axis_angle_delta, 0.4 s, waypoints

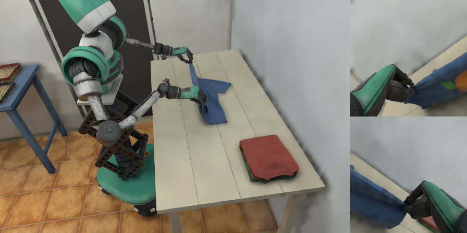R 531 -123 956, 52 8 -85, 84 13 52, 0, tips 14 37 125, 20 51 126, 5 51 126, -12 47 122, -28 49 109. L 469 303 956, 52 7 -85, -84 -12 -52, 0, tips 14 -37 125, 22 -52 126, 2 -51 126, -12 -47 122, -28 -49 109. Base. Camera 530 -1162 1751, -11 76 -65, 99 5 -11

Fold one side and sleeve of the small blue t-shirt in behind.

right position: -3.0 -0.4 -3.2; rotation: 0.17 0.99 0.02 1.1; thumb: 0.4 3.3 -1.6; index: 0.0 -1.9 -0.8; middle: 0.0 -1.0 -0.5; ring: 0.0 0.0 0.0; little: 0.0 0.0 0.0
left position: -3.0 -0.4 -3.2; rotation: -0.33 0.94 0.01 1.3; thumb: 0.4 -3.4 -1.6; index: -0.3 1.8 -0.8; middle: 0.3 1.1 -0.6; ring: 0.0 -0.1 0.0; little: 0.0 -0.1 0.0
